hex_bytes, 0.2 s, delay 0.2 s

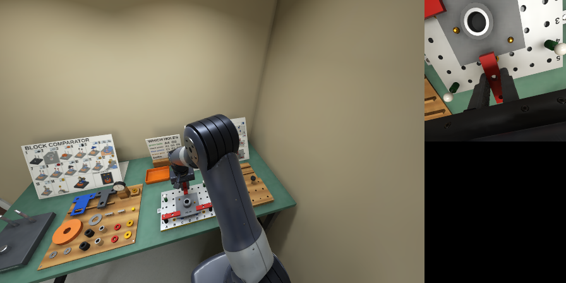R -141 641 436, 1 100 1, -97 1 -26, 19. Base. Camera 706, 0 61 79, 100 0 0

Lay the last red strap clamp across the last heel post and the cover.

80D8128247DC815801FF6800800800
